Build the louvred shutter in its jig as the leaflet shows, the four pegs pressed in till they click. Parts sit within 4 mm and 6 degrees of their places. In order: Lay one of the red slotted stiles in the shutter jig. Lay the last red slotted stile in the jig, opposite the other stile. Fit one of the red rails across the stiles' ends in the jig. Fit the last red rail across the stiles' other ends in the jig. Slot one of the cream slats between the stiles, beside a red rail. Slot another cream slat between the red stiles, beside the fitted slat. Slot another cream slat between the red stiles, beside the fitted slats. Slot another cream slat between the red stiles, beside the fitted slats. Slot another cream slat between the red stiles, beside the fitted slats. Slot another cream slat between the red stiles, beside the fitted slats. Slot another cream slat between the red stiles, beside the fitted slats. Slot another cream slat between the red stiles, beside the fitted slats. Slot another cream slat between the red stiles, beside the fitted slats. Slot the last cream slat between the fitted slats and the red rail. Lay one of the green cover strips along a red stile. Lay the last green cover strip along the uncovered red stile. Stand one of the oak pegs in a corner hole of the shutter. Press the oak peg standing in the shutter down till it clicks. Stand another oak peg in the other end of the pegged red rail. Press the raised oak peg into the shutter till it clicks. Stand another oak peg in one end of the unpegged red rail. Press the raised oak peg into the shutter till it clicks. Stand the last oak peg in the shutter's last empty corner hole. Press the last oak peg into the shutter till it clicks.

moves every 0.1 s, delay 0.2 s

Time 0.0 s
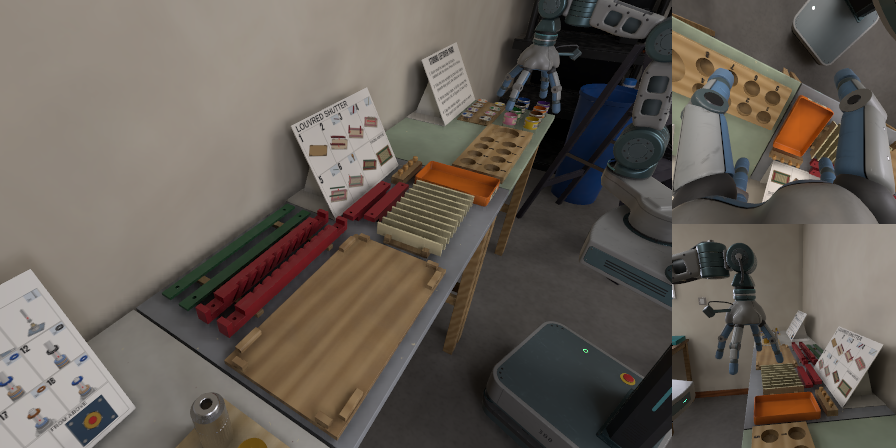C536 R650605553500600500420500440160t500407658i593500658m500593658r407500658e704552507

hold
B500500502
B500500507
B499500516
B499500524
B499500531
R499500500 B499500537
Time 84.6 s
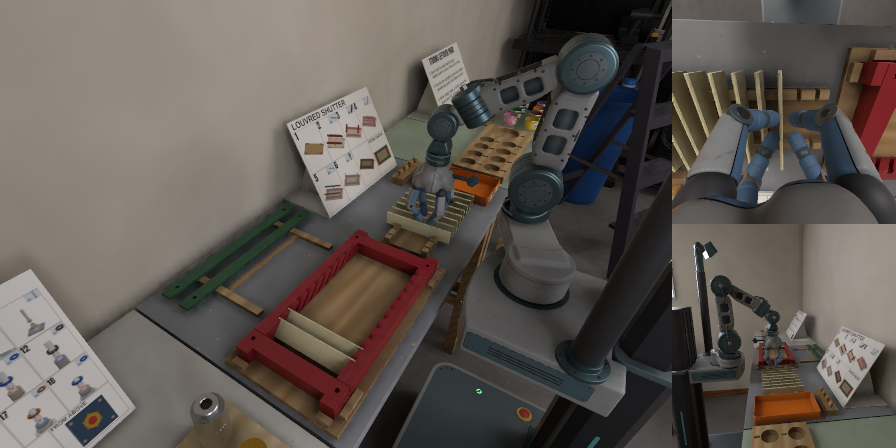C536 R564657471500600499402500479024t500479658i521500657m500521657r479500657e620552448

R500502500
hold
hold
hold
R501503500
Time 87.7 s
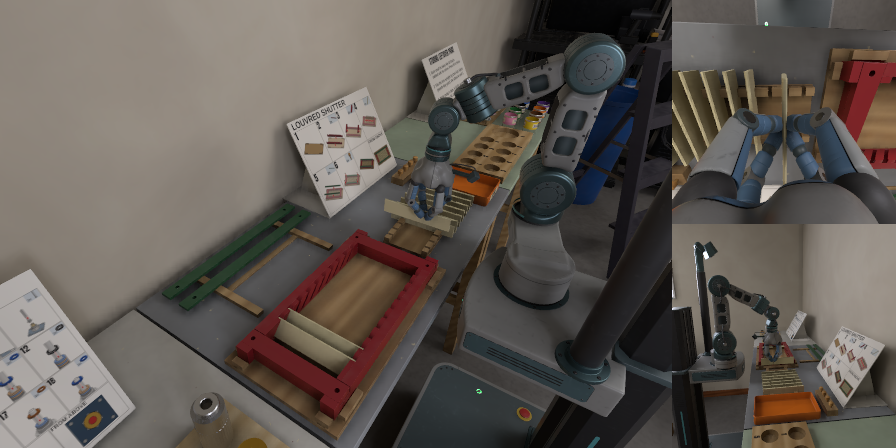C536 R560651465496600496402495479007t500488656i514500656m500514656r488500656e623552448

R471501455487501507500
R471501455487501507500
R471502455487500508500
R471502455487500508500
R471501455487501508500
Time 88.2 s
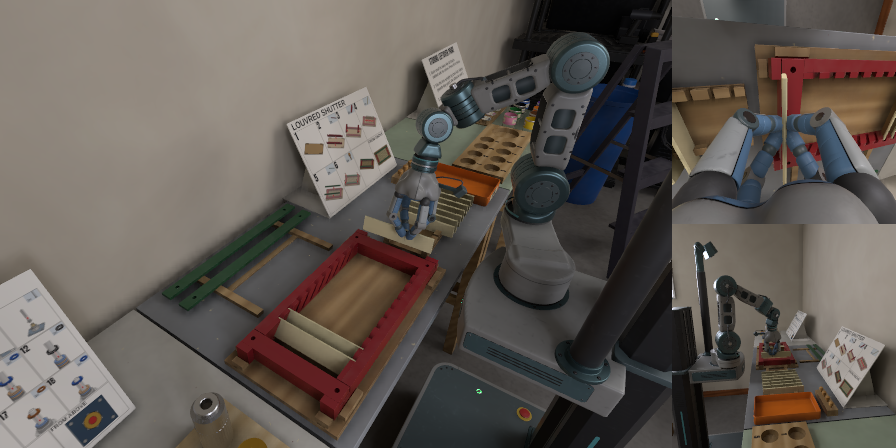C536 R544650443484596476404480482007t500488656i514500656m500514656r488500656e615552450

R471501455487501508500
R471502454487501508500
R471502455488500508500
R472501456488500508500
R473502457488501507500
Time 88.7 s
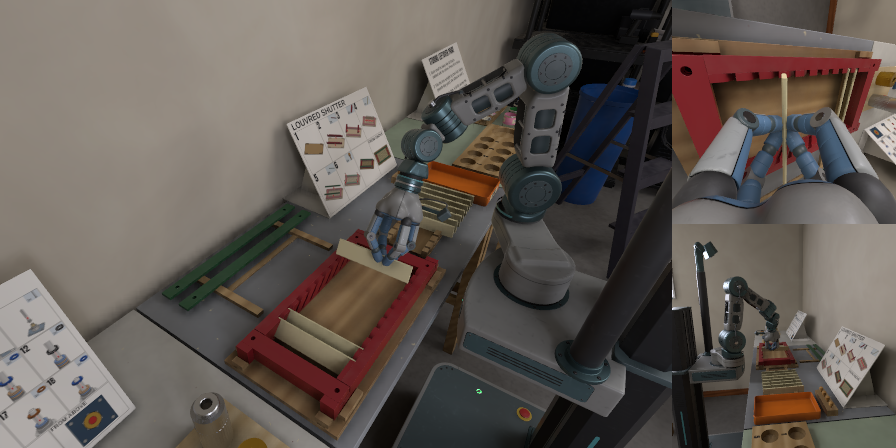C536 R527651419471585457408463490007t500488656i514500656m500514656r488500656e602553451

R476505463490501506500
R480507469493500505500
R485509477495500503500
R489511484497501502500
R494509491
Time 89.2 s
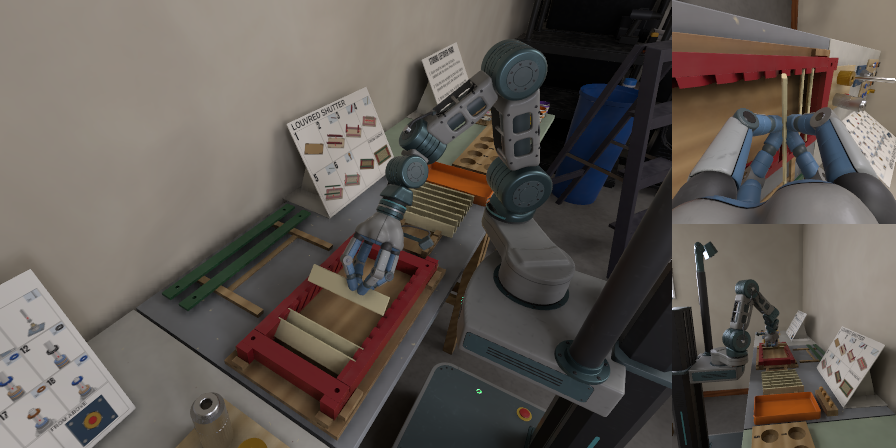C536 R513653399462573443412452497007t500488656i514500656m500514656r488500656e585555449

R498505495
Re508509498
R499501500
hold
hold
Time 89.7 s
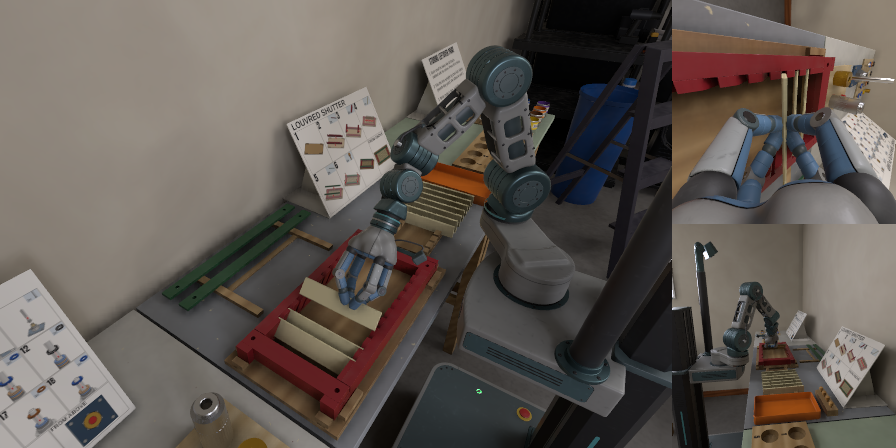C536 R509656394460571442413450499007t500488656i514500656m500514656r488500656e580558447

hold
hold
Rt500520487i467500475m501468476
hold
R501500499
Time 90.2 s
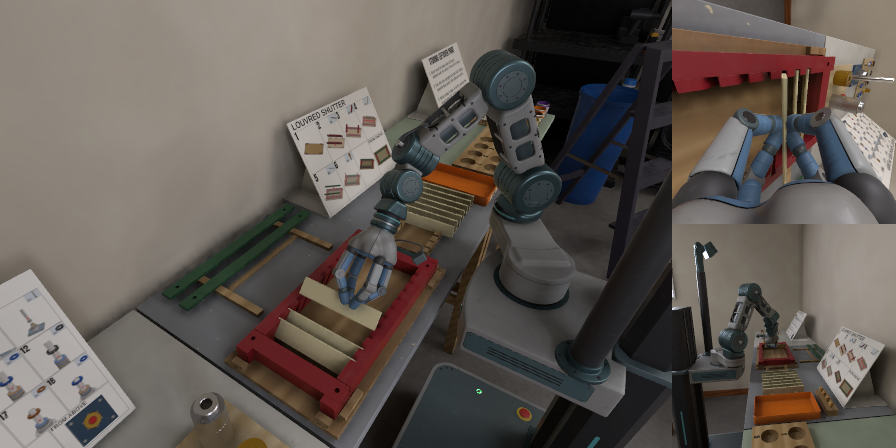C536 R509656394460571442413450499007t500488656i514500656m500514656r488500656e581559447

R501501498499500501500
R500503498m501468477
R499504497
R498504496m501468477
R498504496m501468477
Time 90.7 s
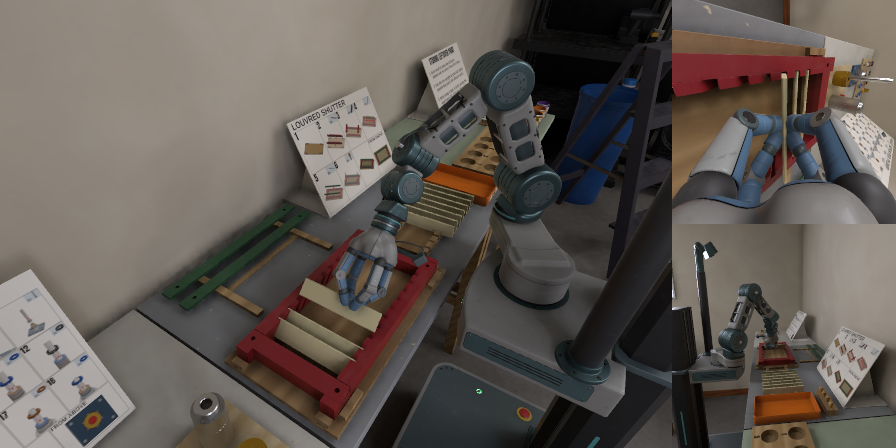C536 R509657393459570441414449499007t500488656i514500656m500514655r488500656e581560447

R498504497m501468477
R498503497m501468477
R498504497m501468477
R498504497m501468476
R498504497m501468476
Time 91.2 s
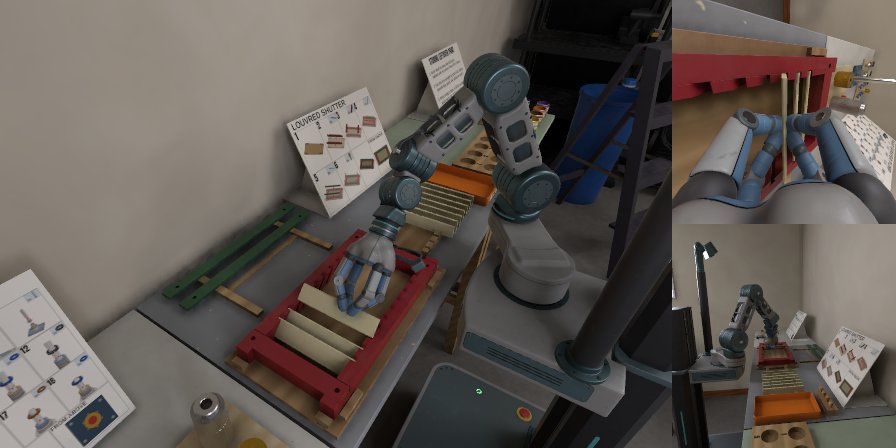C536 R508659391459570441414449499007t500488656i514500656m500514656r488500656e578561446

R498504496m501468477
R498504496m501468477
R498504496m501468476
R498504497m502468476
R498504497m502468476
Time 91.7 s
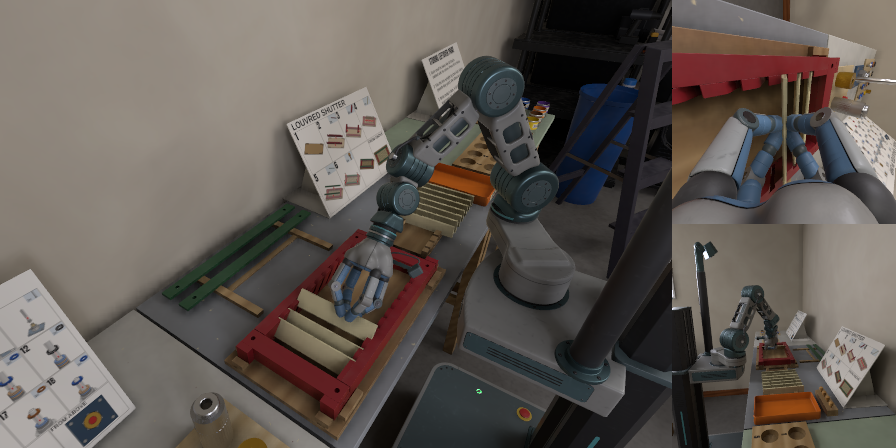C536 R507661389459570441414449499007t500488656i514500656m500514655r488500656e575562444

R497504497m502468476
R497504497m502468476
R498504497m502468476
R498504496i466500475m502468476
R498503496t501520488m502468476
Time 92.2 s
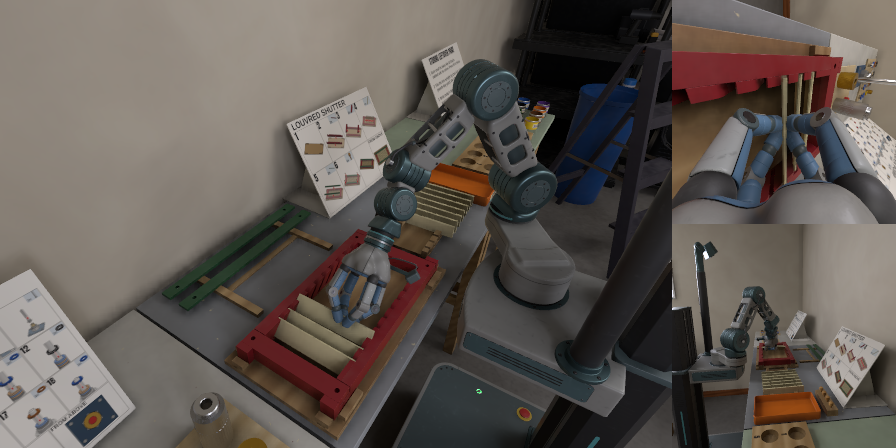C536 R506664388459570441414449499007t500488656i514500656m500514655r488500656e573563443

R498503497m502468476
R498504497m502468477
Rm502468477
Rm502468477
Rm502468477
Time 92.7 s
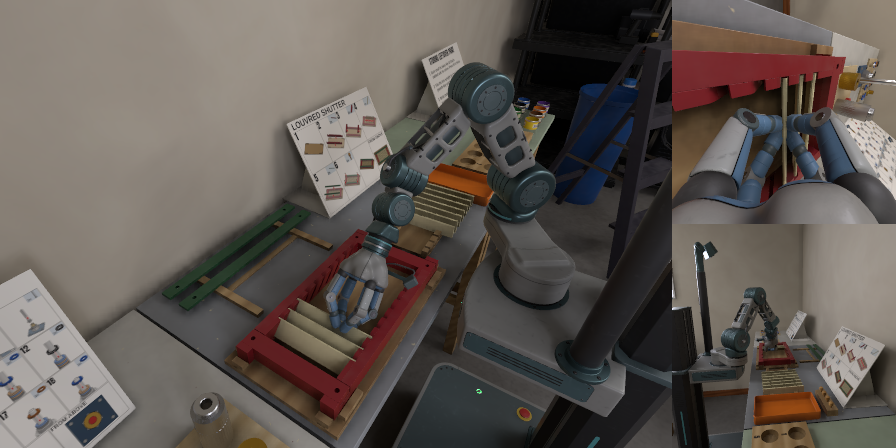C536 R505666386459570441414449499007t500488656i514500656m500514655r488500656e570564442

Rm502468477
Rt500516490i472500481m502473482r527500481
Rt500506497i489500494m501489494r511500494
Rt500499500i501500500m500501500r499500500
Rt500497500i503500500m500503500r497500500
Rt500496500i504500500m500504500r495500500
Rt500491500i508500500m500509500r491500500
Rt500490501i509500501m500510501r490500501
Rt500493501i506500501m500506501r493500501
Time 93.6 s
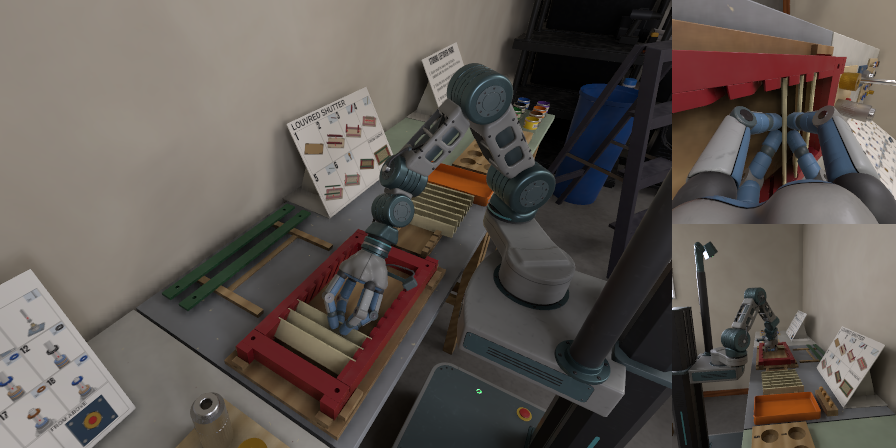C536 R504666386459570441414449499016t500483656i518500656m500518656r483500656e570564442

Rt500498501i502500501m500501501r497500501
R501498501
R503495504
R507488511
R511481518t500503500i497500500m500497500r503500500
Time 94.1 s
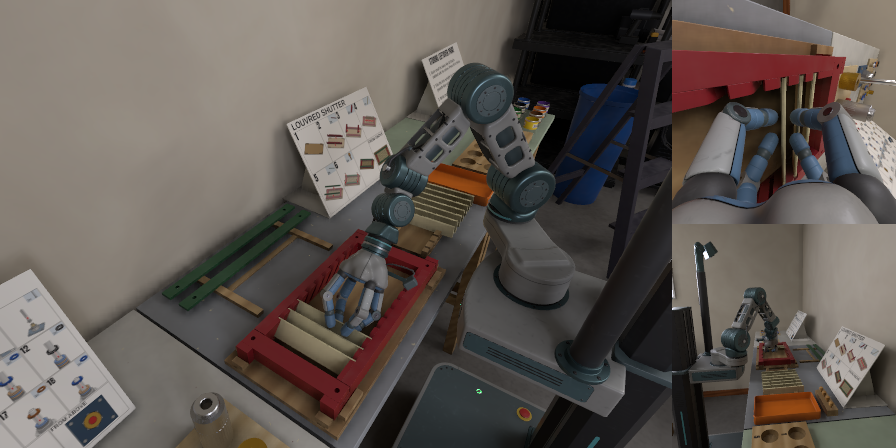C536 R505665386459570441414449499030t500476658i525500658m500525657r475500658e570564442

R516475527502500499500t500505498i492500497m500493497r508500497
R521475533503500498500t500502500i498500500m500498500r503500500
R525481538505500497500t500506498i491500496m500492497r509500496
R526490542508499495500t500499501i502500501m500502502r498500501
R527496543510499493500
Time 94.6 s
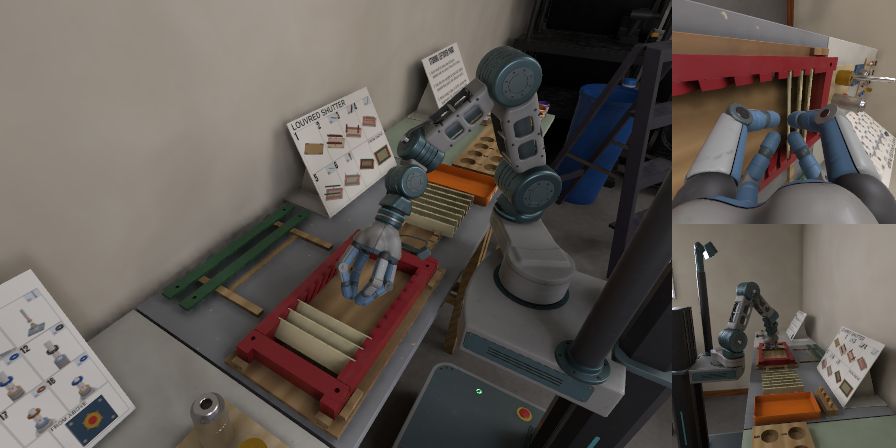C536 R513654399460572443413451498022t500479657i520500656m500520656r480500657e584558448

R528499543511499493500m500504502
R528500544511499493500
R528500545511499493500
R527500544511500493500
R528500544511500493500
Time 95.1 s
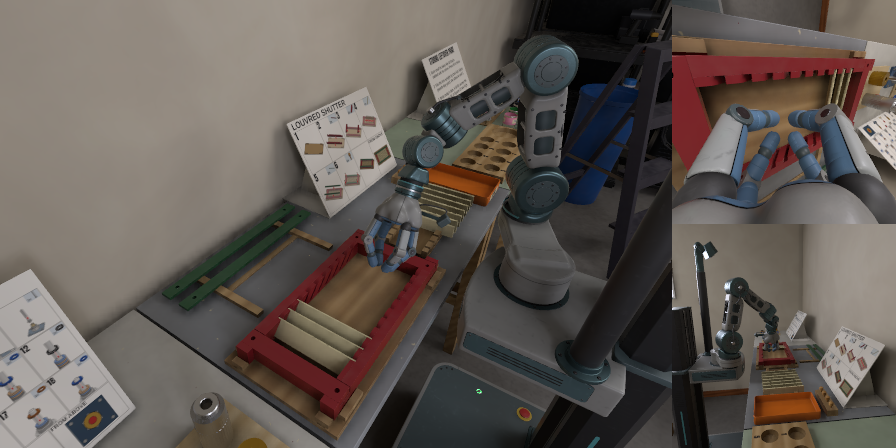C536 R529653422470585457408462489024t500479657i521500657m500521658r479500657e602553451

R528500544511499492500
R528500544511499492500
R527500544511500493500
R528500544511500493500
R528501544511499493500
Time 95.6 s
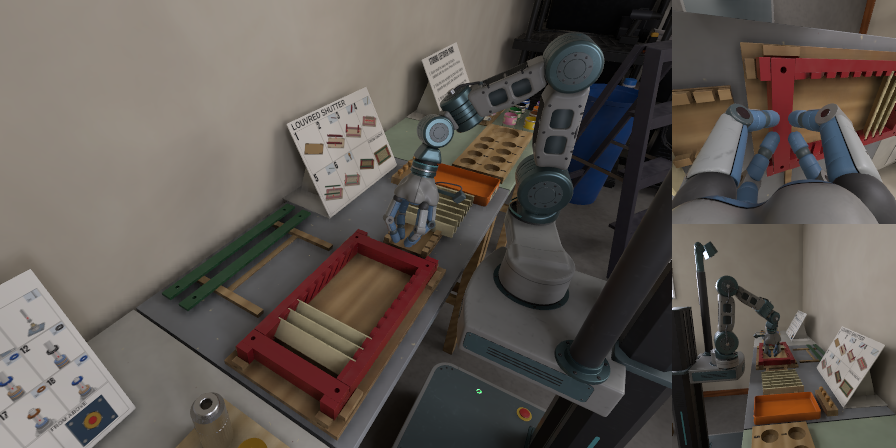C536 R546653445481595473404476483024t500478657i521500657m500522658r479500657e615552451

R527501544511499492500
R526500543511500492500
R525500541511500493500
R521503534509500495500
R517506527507500496500
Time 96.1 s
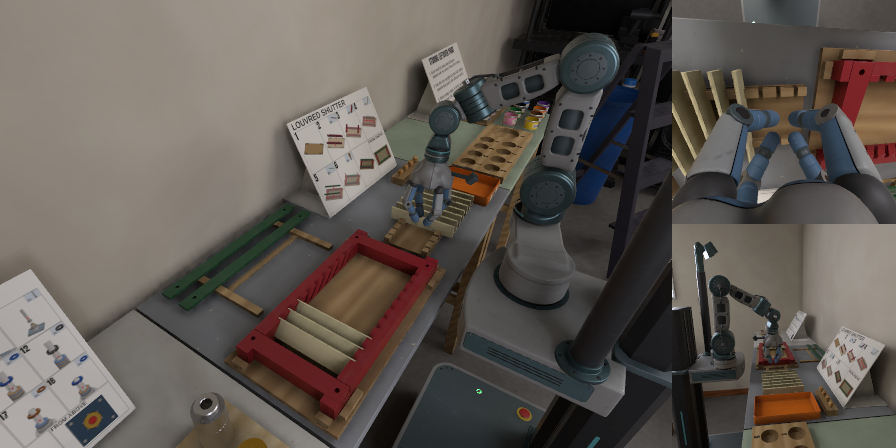C536 R561653468494599491402492479024t500478657i521500657m500522658r479500657e622552449

R511511518506500497500
R505515509504500498500
R502513503
R500507501
R500503501
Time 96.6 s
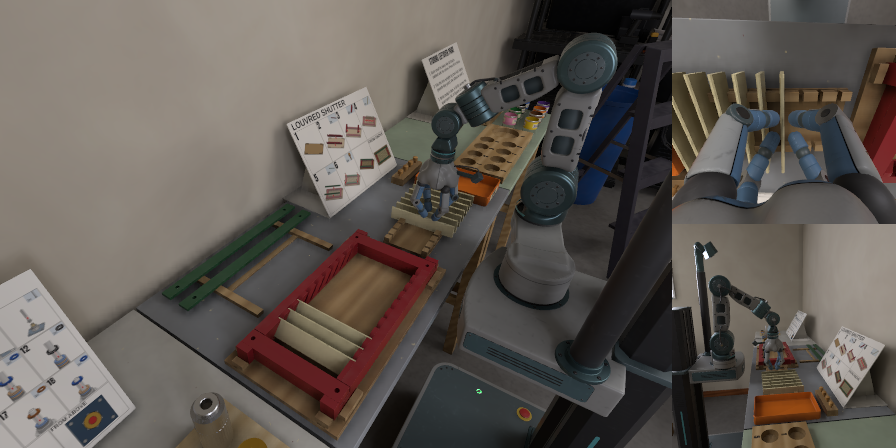C536 R568658478500600500402499479024t500478657i521500657m500522658r479500657e621552449

hold
hold
hold
R500502500
R499505500500500499500
R499510501
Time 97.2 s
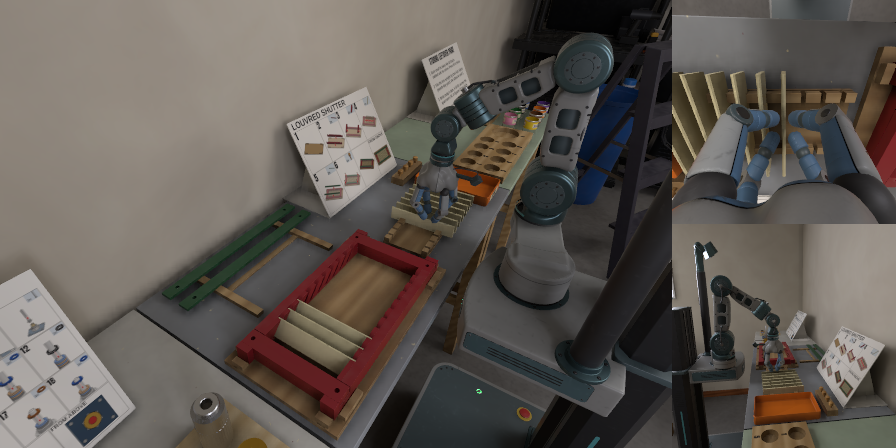C536 R569659478500600500402500479024t500479657i521500657m500522658r479500657e620552450

R499513501
R500511500
R500506500
R500502500
hold
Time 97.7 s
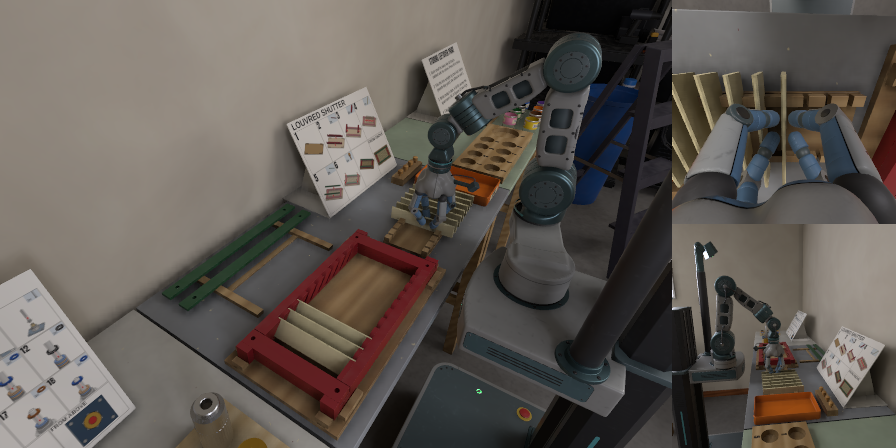C536 R568665478501600500402501479024t500478657i521500657m500522658r479500657e616552452

Rt500505500i496500500m500495500r504500500
hold
Rt500505500i496500500m500495500r505500500
Rt500505500i496500500m500495500r505500500
Rt500505500i496500500m500495500r505500500
